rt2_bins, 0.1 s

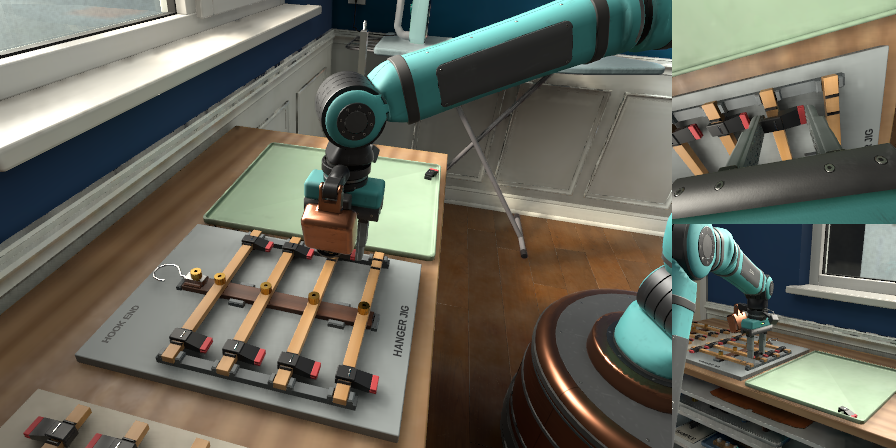R 778 200 53, 0 0 -100, -99 13 0, 49. Base. Camera 738 764 467, 7 -83 -55, -99 -12 4

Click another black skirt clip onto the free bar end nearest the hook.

0 128 128 127 128 128 128 165 128 128 128
